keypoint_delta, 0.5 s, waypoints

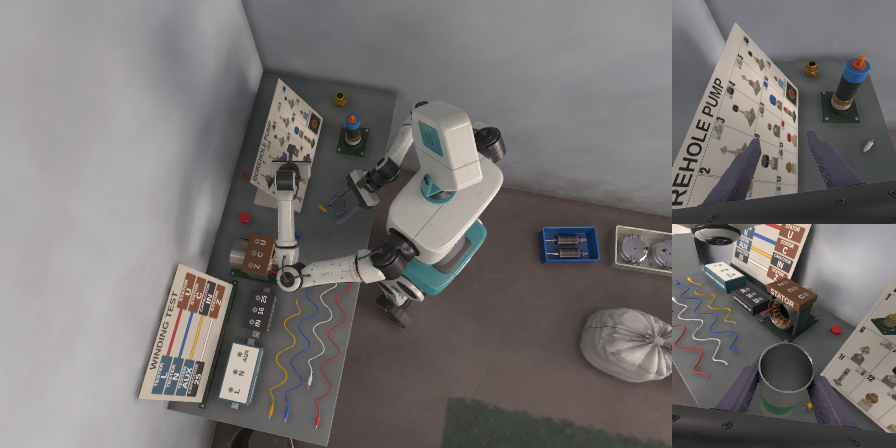R -80 1718 546, -69 63 -36, -46 0 89, 60. L -212 1679 737, 3 78 63, 100 0 -4, 70. Base. Camera 1912, -4 96 28, 100 4 0

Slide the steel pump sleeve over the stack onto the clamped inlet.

R531419651456500556507499562 L501499500499501501499501500 B500500500
